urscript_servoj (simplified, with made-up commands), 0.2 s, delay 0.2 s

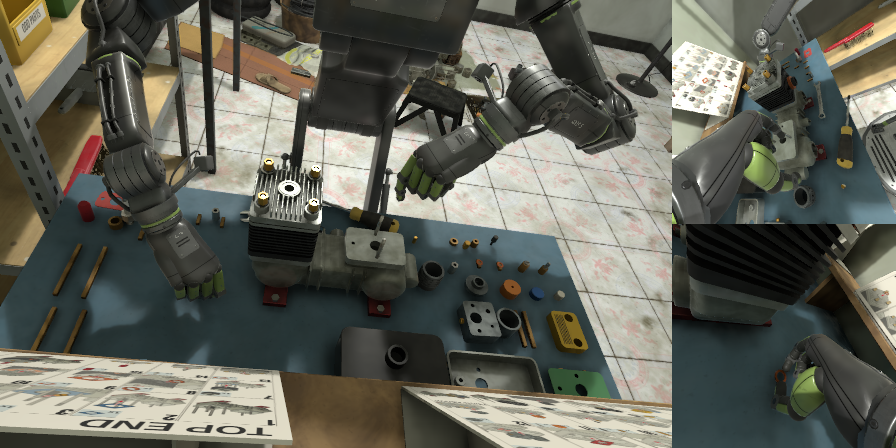R joints 33 51 -50 82 82 -45 -39, 497 -269 15, 1 1 -100, 64 77 2, 8, tips 18 28 107, 19 59 108, 6 43 69, -10 40 61, -21 39 55. L joints 40 40 -46 124 67 -77 -8, 371 73 182, -1 0 -100, -31 95 0, 39, tips 15 -10 124, 15 -84 125, 7 -43 74, -10 -40 66, -21 -39 60. Torso joints 454. Base. Camera 892 -154 662, -66 13 -74, -1 98 18
right: servoj([0.5813, 0.8846, -0.8733, 1.4372, 1.4306, -0.7884, -0.6818])
right: rq_move(233)
right: set_thumb([0.018, 0.028, 0.107])
right: set_index([0.019, 0.059, 0.108])
right: set_middle([0.006, 0.043, 0.069])
right: set_ring([-0.010, 0.040, 0.061])
right: set_little([-0.021, 0.039, 0.055])
left: servoj([0.7039, 0.7007, -0.8110, 2.1636, 1.1709, -1.3439, -0.1368])
left: rq_move(151)
left: set_thumb([0.015, -0.010, 0.124])
left: set_index([0.015, -0.084, 0.125])
left: set_middle([0.007, -0.043, 0.074])
left: set_ring([-0.010, -0.040, 0.066])
left: set_little([-0.021, -0.039, 0.060])
set_torso([0.454])
set_base([0.000, 0.000, 0.0000])

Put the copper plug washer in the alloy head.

right: servoj([0.5849, 0.8896, -0.8711, 1.4453, 1.4307, -0.7956, -0.6755])
right: rq_move(243)
right: set_thumb([0.017, 0.030, 0.105])
right: set_index([0.019, 0.055, 0.106])
right: set_middle([0.006, 0.043, 0.065])
right: set_ring([-0.010, 0.041, 0.058])
right: set_little([-0.021, 0.040, 0.053])
left: set_thumb([0.015, -0.009, 0.125])
left: set_ring([-0.010, -0.040, 0.065])
